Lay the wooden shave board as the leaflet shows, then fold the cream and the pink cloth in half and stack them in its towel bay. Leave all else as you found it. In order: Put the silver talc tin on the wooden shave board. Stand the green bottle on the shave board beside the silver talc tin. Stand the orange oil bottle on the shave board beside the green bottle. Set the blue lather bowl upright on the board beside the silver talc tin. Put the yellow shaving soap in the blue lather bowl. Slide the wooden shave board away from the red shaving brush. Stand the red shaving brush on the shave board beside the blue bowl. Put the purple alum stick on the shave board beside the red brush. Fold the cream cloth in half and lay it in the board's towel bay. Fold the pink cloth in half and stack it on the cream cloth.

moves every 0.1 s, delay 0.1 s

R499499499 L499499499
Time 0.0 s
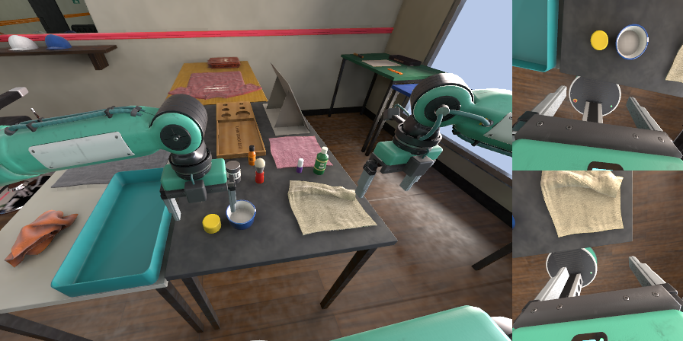C541 R575585331500600500599500517110e652544281 L472588319499600501598500518110e381547306 E489541

R499497499 L499497499
R499492499e499492501 L499492499e500494500
R499485498e499486501 L499486499e500487500
R499478498e499482502 L499479498e500482500
R500477498e499481502 L499477498e500481500
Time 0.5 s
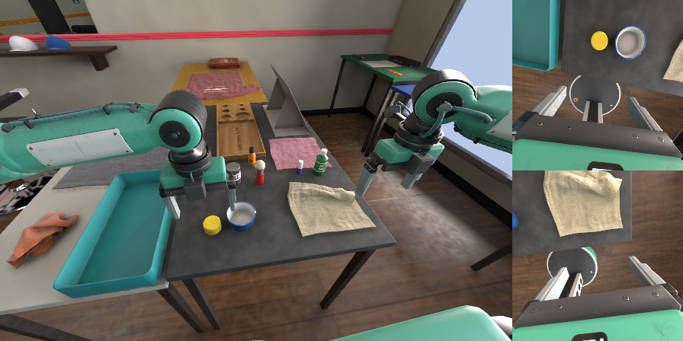C541 R575583331500600500599501517110e652543281 L472586319499600500598500518110e381546305 E489541

R500479499e499480502 L500480499e500482501
R499479499e499479502 L500480499e500481501
R499478499e499477501 L499478499e500479500
R499480499e499479501 L499479499e500481500
R499482498e499482502 L499482498e500484500
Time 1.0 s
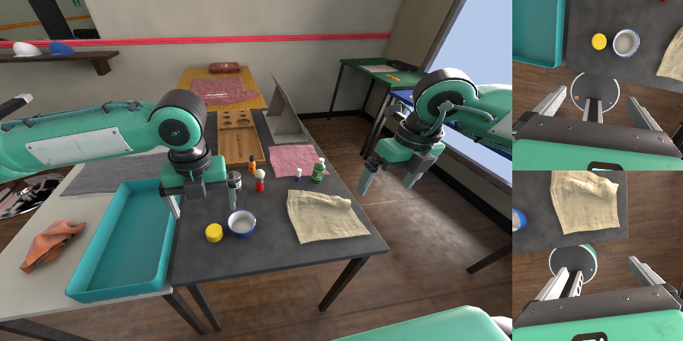C541 R575583332500600500599501517110e652543281 L472586319499600501598501518110e381546305 E489541

R499481498e499481502 L499482499e500483500
R499480499e499480501 L499481499e500482500
R499482499e499482502 L499483499e500484500
R499482498e500482502 L499483498e500484500
R499479499e500479501 L499479498e500481500
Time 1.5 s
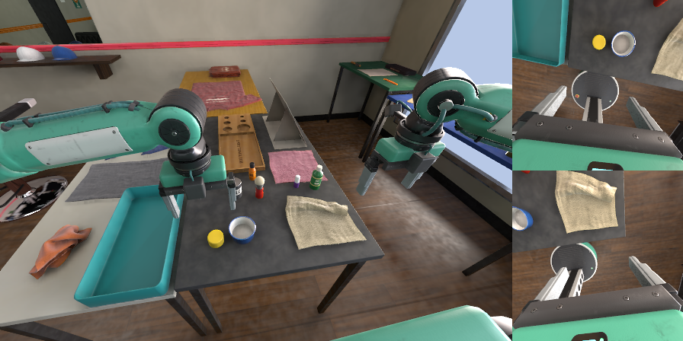C541 R575583331500600499599501517110e652544281 L472586319499600500598501518110e381546305 E489541

R499480499e499480501 L499480499e500481500
R499484498e500483501 L499485499e500485500
R499490498e500486501 L499491499e500489501
hold
hold
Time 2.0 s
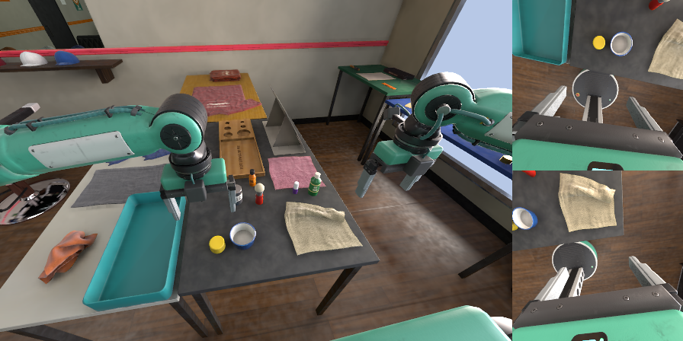C541 R575585331500600500599501517110e652544281 L472588319499600501598501518110e381547306 E489541

hold
hold
hold
hold
R499499499 B499497502
B499492505
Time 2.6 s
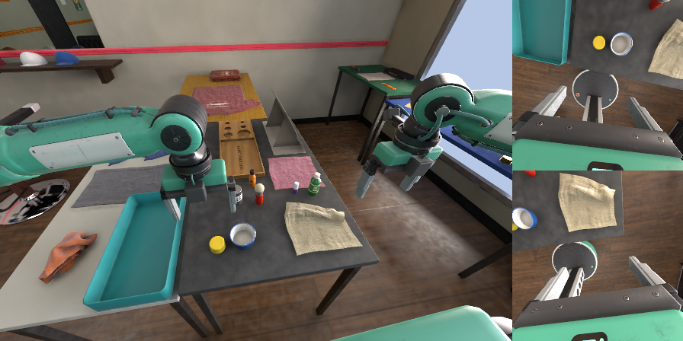C541 R575585331500600500599500517110e653544281 L472588319499600500598500518110e381547305 E489541

B498488507
B498485509
B497480512
B496476514
B495473516
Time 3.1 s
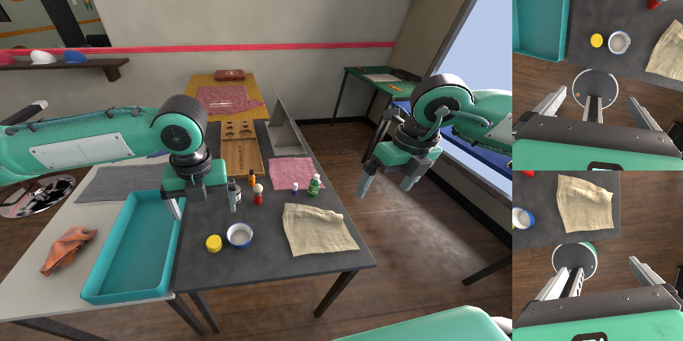C541 R575585331500600499599500517110e653544280 L472588319499600500598500518110e381547305 E489541

B495469519
L500499498 B495465521
B495462523
B494459525
R500499499 B493455527
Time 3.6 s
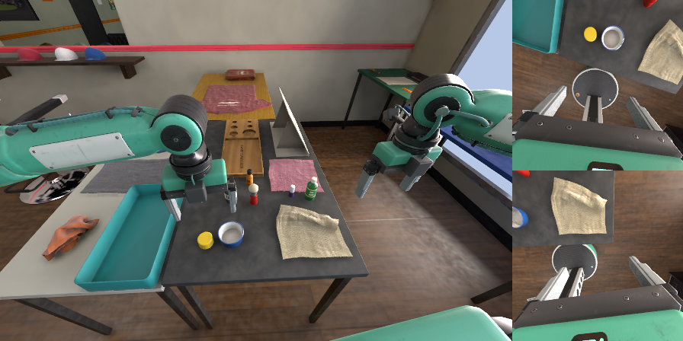C541 R575585331500600500599500517110e652544281 L472588319499600500598500518110e381547305 E489541

B493452528
B493449530
B493446533
B492443535
B492440536
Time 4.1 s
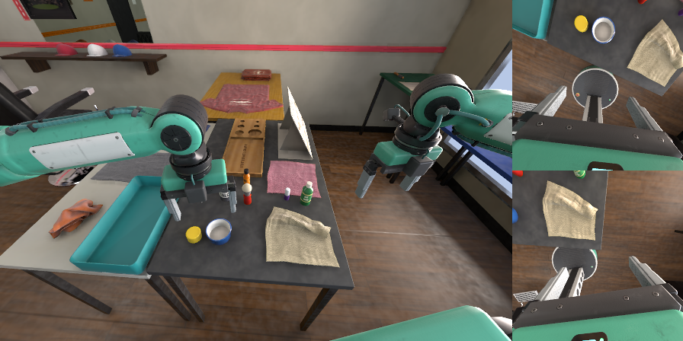C541 R575585331500600500599500517110e652544281 L472588319499600501598500518110e381547306 E489541

B492438537
B492437538
B491435539
B491433540
B491431541
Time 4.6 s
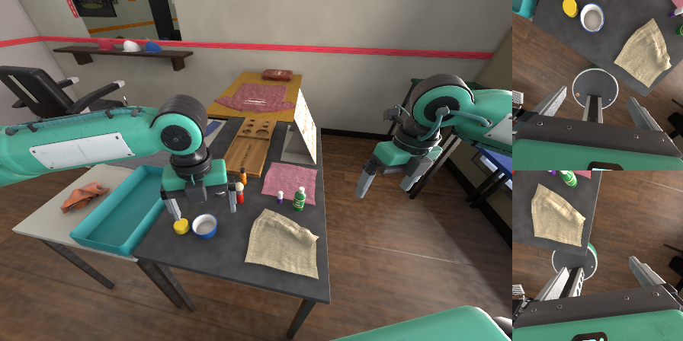C541 R575585332500600500599500517110e652544281 L472588319499600501598500518110e381547306 E489541

B491430542
B490429542
B490428543
B491428544
L499499499 B491427544
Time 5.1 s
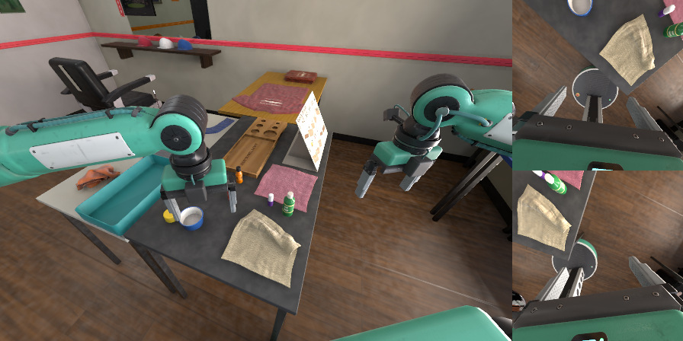C541 R575585332500600500599501517110e652544281 L472588319499600501598501518110e381547306 E489541

B491427543
B491427544
B491427544
B490428543
B490428543
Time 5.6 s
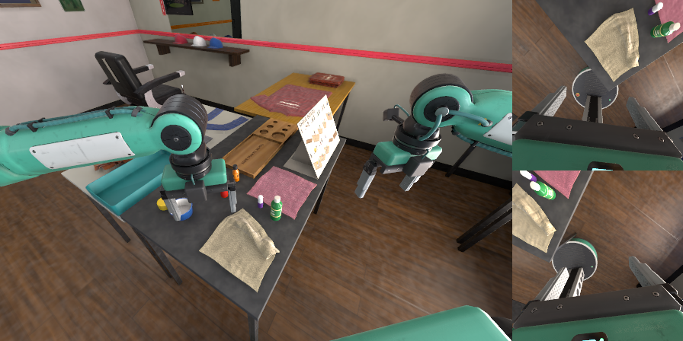C541 R575585332500600499599501517110e652544281 L472588319499600500598500518110e381547306 E489541

B491430542
B491431541
B491433540
B491433540
B492435539
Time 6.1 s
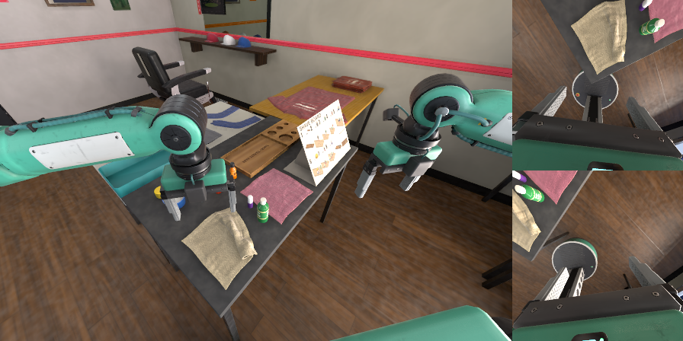C541 R575585332500600499599501517110e652544281 L472588319499600501598500518110e381547305 E489541

B492438538
B492441536
B492442534
B492444533
B492448531
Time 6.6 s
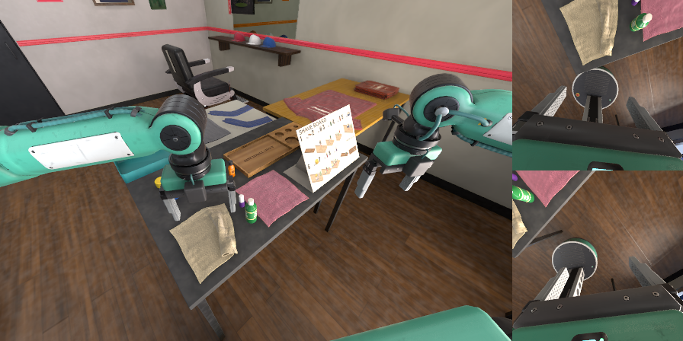C541 R574585331500600499599501517110e652544281 L472588319499600501598501518110e381547305 E489541

B493451530
B494454528
B494457526
B494461524
B495464521
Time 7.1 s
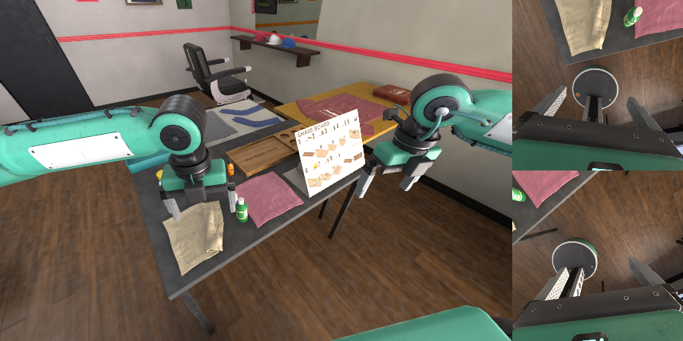C541 R574585331499600499599501517110e652544281 L471588319499600500598501518110e380547305 E489541

B495467519
B495471517
B496475515
B497480513
B498484511
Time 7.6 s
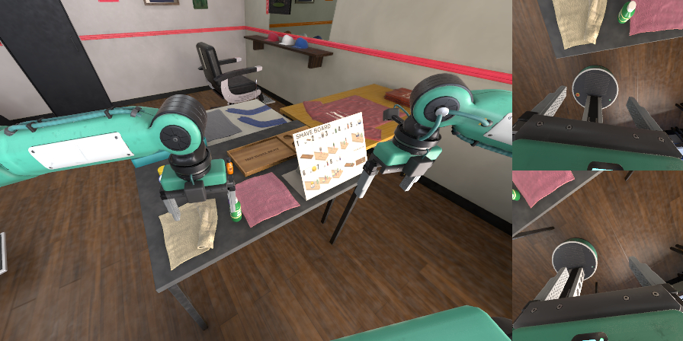C541 R574585331499600500599501517110e651544281 L471588319499600501598501518110e380547305 E489541

B498487508
B498491505
B499495503
hold
hold
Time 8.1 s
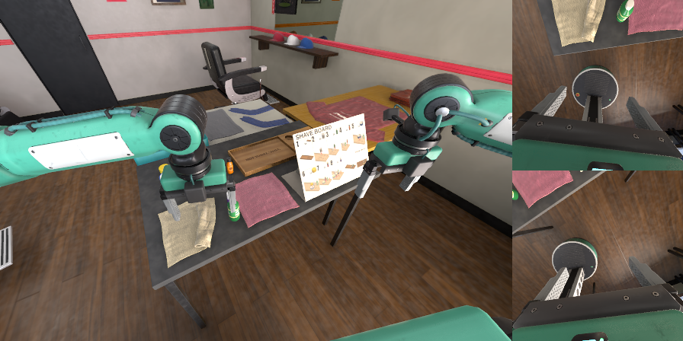C541 R574585331499600500599501517110e652544281 L471588319499600501598501518110e380547305 E489541

hold
hold
hold
hold
B503497502
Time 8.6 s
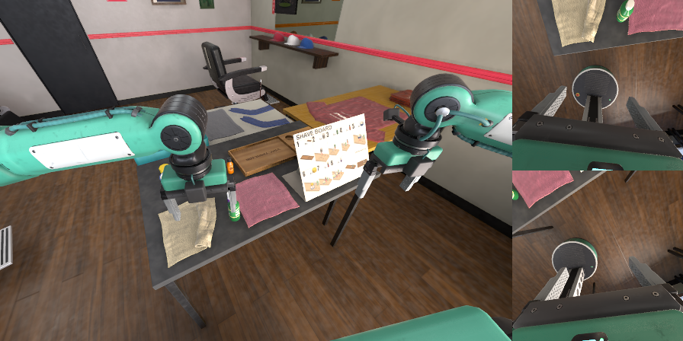C541 R575585331499600500599501517110e652544281 L472588319499600500598501518110e381547305 E489541

B509492506
B516487510
B523481514
B529476518
B535471522
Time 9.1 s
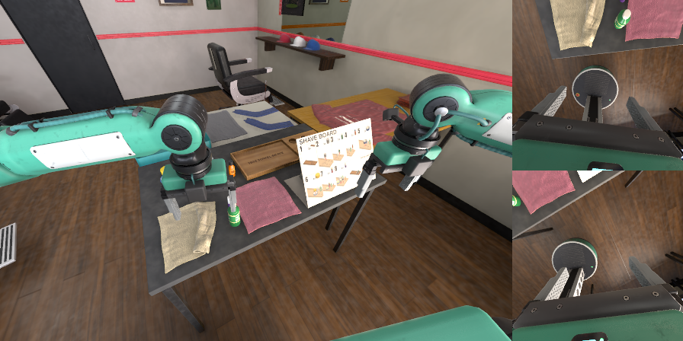C541 R575585332500600500599500517110e652544282 L472588320499600501598500518110e381547306 E489541

B540467525
B544463528
B547461530
B550460532
B552458533
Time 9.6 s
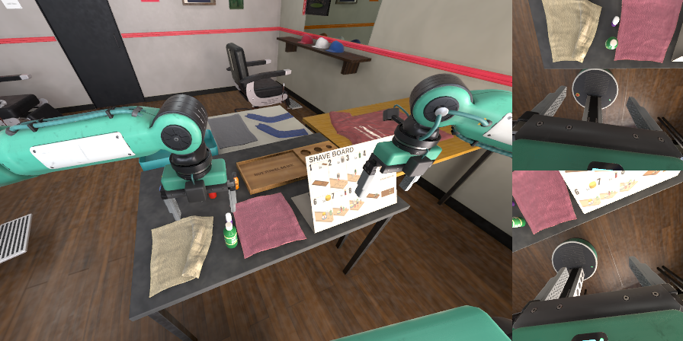C541 R575585332499600500599501517110e652544281 L472588319499600501598501518110e380547306 E489541

B553457533
B553457534
B551459533
B550460531
B547462529
